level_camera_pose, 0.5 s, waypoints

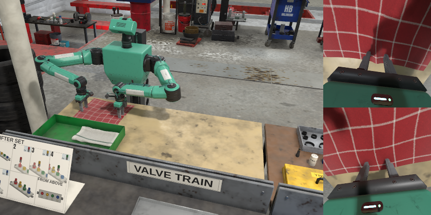R -550 1081 1769, 0 100 0, -33 0 -94, 47. L -271 1081 1683, 0 100 0, 33 0 94, 37. Base. Camera 1094, 1 52 86, 100 -1 0
R362770692500600500467500406047 L432770671500600500533500594037 B500500500

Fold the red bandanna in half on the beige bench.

R362771692500600500467500406027 L432771671500600500533500594027
